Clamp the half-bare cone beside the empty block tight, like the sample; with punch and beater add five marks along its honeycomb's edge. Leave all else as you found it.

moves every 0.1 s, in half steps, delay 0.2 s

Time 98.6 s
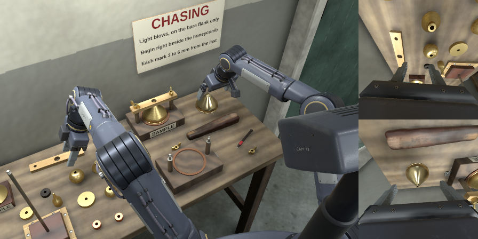C545 R531692477482592534412501452110e594638398 L411696401461590480545500411055e472624346

R505496497 L503496497
hold
hold
hold
R499512504500504500500
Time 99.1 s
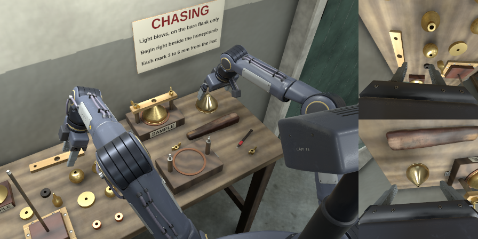C545 R531691476482592534412500452110e594637397 L411696400461590480545500411055e472624345

R496528512499510502500
R491548521499516502500
R489562527500518500500
R487566526502512501500
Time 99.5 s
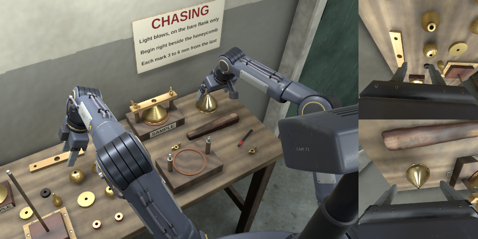C545 R530696478483592535410500456110e593639398 L411696400461590480545500411055e472624345

R492558522502504501500
R496544517
R496530512
R499514504
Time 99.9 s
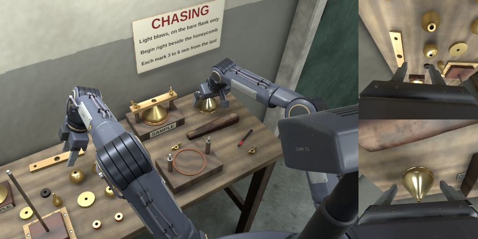C545 R528709484485592536407500463110e587646403 L411696400461590480545500411055e472624345

hold
hold
R501498498500500500460
R501498498500500500460
R501498498500500500460
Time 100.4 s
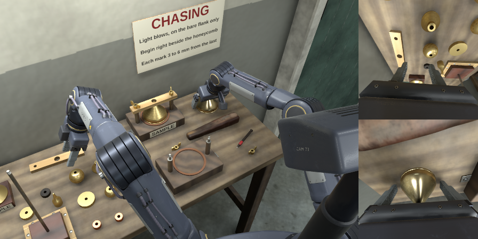C545 R527712485485592536407500463110e586648404 L411696400461590480545500411055e472624345

R501498498500500500464
hold
hold
hold
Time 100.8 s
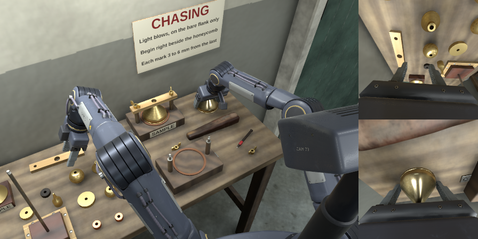C545 R527712485485592536407500463091e586648404 L411696400461590480545500411055e472624345

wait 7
R501486498
R501472496500502500500
R497452482502506501500
R493438464500512500500
R488436442500522500500
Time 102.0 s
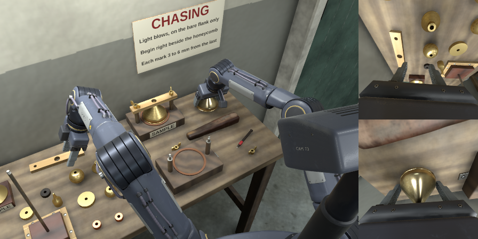C545 R527709485486592536407500464091e586648404 L411696400461590480545500411055e472624345

R483444422500528500500
R482448411500532500500
R482448411497532500500e489464453
R479446408497532500500
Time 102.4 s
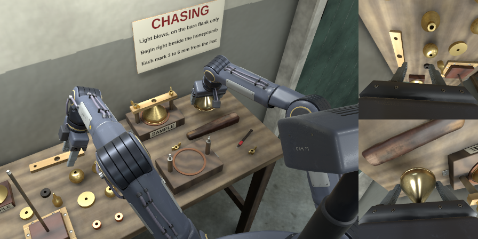C545 R523697471492592538402500480091e584638395 L411696400461590480545500411055e472624345

R479448411498532499500
R479448411498532499500
R480450410497532500500
R482448408499534502500
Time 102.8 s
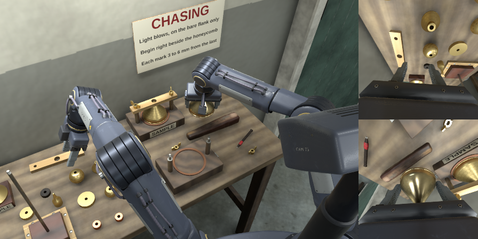C545 R519686452502593537400500505091e581631384 L411696400461590480545500411055e472624345

R480448410500534500500
R480452410498532499500
R481464412498532499500
R481480415500534500500
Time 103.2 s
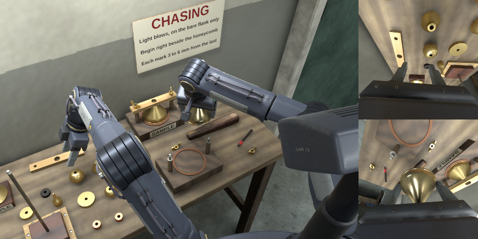C545 R514675432511593535405500530091e576627374 L411696400461590480545500411055e472624345

R483502419502532501500
R485528429503530500500
R488548442504528498500
R491546457501520498500
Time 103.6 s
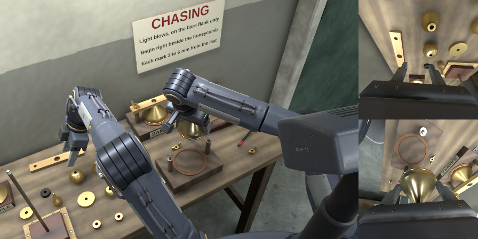C545 R510673414519593532415500552091e571626366 L411696400461590480545500411055e472624346

R497528472500512500500
R501510486
hold
R501498498500500500500
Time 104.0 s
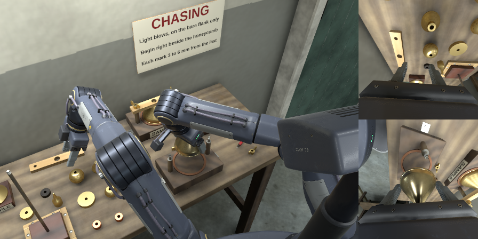C545 R508682406524592530423500563091e568627362 L411696400461590480545500411055e472624346

hold
hold
R501506498
R503520497497500503500
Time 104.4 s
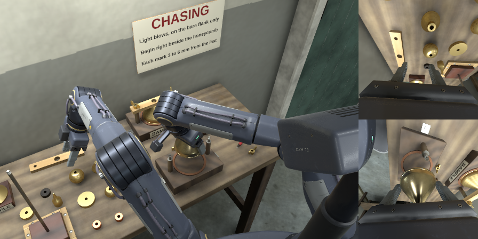C545 R508683406524592530423500564091e567627362 L411696400461590480545500411055e472624346

R503540497495500506500
R504554498492500507500
R504560498493500505500
R503556497
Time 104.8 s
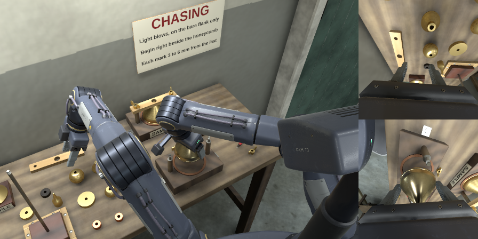C545 R508689406522594527423500563091e568626362 L411696400461590480545500411055e472624346

R503540497
R503524500
R504510501
R505504504504500498500
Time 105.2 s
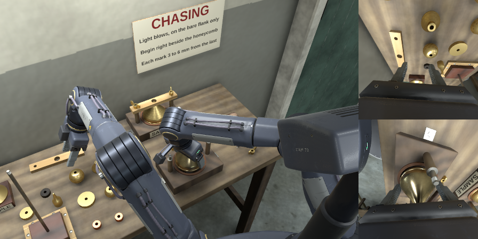C545 R508700406521595525423500564091e568627364 L411696400461590480545500411055e472624346

R505502504505500497500
R503506500507498495500
R501506496507498495500e492506501 L503498500
R501506496504500495500
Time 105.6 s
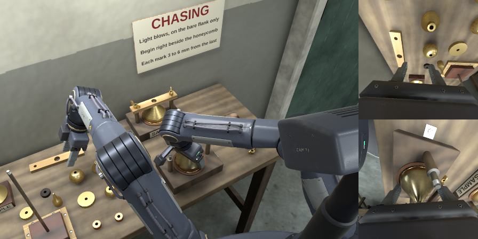C545 R509701407522594528423499564090e567627364 L411696400461590480545500411055e472624346

hold
hold
hold
R501496498500500500500
hold
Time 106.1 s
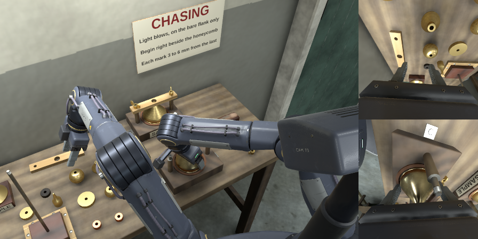C545 R508702406524592530423500564090e566628364 L411696400461590480545500411055e472624346

hold
hold
R503504500500500500514
hold
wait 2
